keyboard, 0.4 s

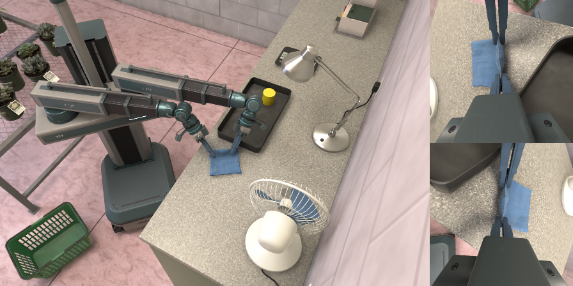R -47 1199 787, 47 82 -33, 16 -45 -88, 4. L 45 1200 801, -38 82 -43, -16 40 90, 4. Camera 1225, -2 82 58, 100 3 0

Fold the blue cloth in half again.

R> z15 L> z15
